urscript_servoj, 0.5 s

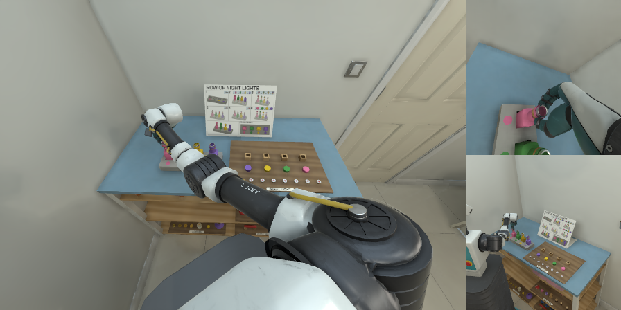R joints 57 -14 42 4 -64 -19, 697 -44 142, 1 1 -100, 89 46 1, 22, tips 16 29 124, 23 67 126, 6 65 124, -10 43 56, -22 41 51. Torso joints 440. Base. Head -32 49. Camera 59 -43 680, 56 -34 -76, -52 -85 0
servoj([1.0004, -0.2379, 0.7409, 0.0693, -1.1243, -0.3254])
rq_move(196)
set_thumb([0.016, 0.029, 0.124])
set_index([0.023, 0.067, 0.126])
set_middle([0.006, 0.065, 0.124])
set_ring([-0.010, 0.043, 0.056])
set_little([-0.022, 0.041, 0.051])
set_torso([0.440])
set_base([0.000, 0.000, 0.0000])
set_head([-0.5506, 0.8542])

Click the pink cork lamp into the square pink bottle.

servoj([0.9991, -0.2337, 0.6864, 0.0750, -1.0774, -0.3315])
rq_move(236)
set_thumb([0.019, 0.061, 0.110])
set_index([0.021, 0.046, 0.118])
set_middle([0.005, 0.053, 0.120])
set_ring([-0.010, 0.044, 0.055])
set_little([-0.021, 0.041, 0.051])
set_base([0.000, 0.000, 0.0002])
